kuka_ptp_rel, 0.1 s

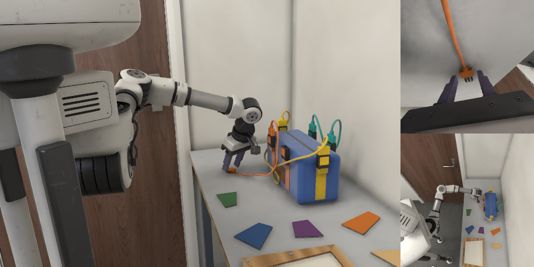R joints -53 106 109 90 94 85 56, 787 199 27, 0 40 -91, -100 3 1, 46. Torso joints 518. Base. Camera 1 -567 467, 62 73 -28, 75 -66 -6

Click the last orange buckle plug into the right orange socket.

PTP_REL {A1 -0.11, A2 -0.15, A3 0.13, A4 0.25, A5 0.37, A6 -0.37, A7 -0.23}
